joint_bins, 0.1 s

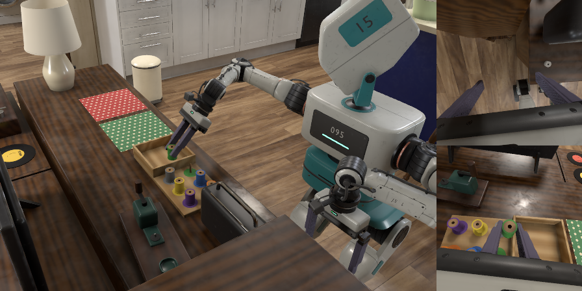R joints 121 90 -111 127 67 -69 48, 483 -412 873, 64 -8 -76, -13 -99 0, 32. L joints 102 51 -84 114 103 -101 64, 400 215 872, 0 0 -100, 0 -100 0, 128. Torso joints 199. Base. Camera 1070 584 1659, -52 -65 -55, -79 61 3

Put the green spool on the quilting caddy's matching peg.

126 136 129 140 125 126 129 54 128 128 128 128 128 128 128 255 128 128 128 128
